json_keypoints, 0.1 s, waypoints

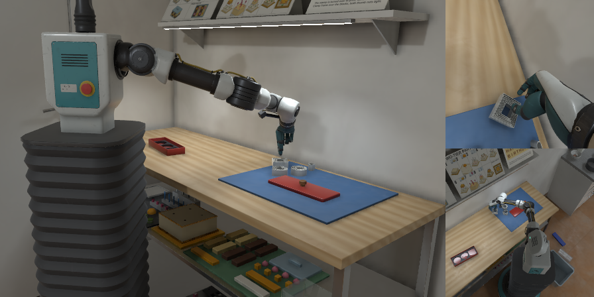R 392 -648 67, 0 0 -100, 100 5 0, 12, tips 15 27 124, 15 66 125, 7 43 74, -10 40 66, -22 39 60. Base. Camera -1308 -559 500, 97 9 -25, 9 -100 1
{"arm": {"points": [392.0, -648.3, 186.9, 376.0, -649.3, 66.8, 408.2, -647.6, 66.9], "thumb": [15.1, 27.5, 124.3], "index": [15.0, 66.4, 125.0], "middle": [6.7, 43.1, 73.8], "ring": [-9.8, 40.1, 66.0], "little": [-21.6, 39.2, 59.9]}, "base": [0.0, 0.0, 0.000]}

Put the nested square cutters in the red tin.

{"arm": {"points": [391.8, -646.1, 155.6, 375.7, -647.4, 35.6, 407.8, -645.7, 35.6], "thumb": [15.2, 27.5, 124.4], "index": [14.8, 66.6, 125.0], "middle": [6.6, 43.0, 73.9], "ring": [-9.8, 41.0, 65.9], "little": [-21.4, 39.3, 60.0]}, "base": [0.2, 0.3, 0.001]}
